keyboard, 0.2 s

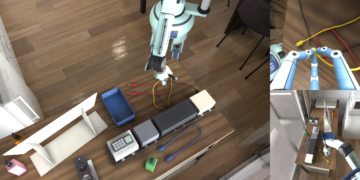R 183 1137 761, 27 94 21, -86 33 -39, 8, tips 0 -9 143, 13 4 144, -13 5 145. Base. Camera 1190, 0 86 51, 100 0 0

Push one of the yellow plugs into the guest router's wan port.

> d1 r1 s18 k4 e13 j1 x8
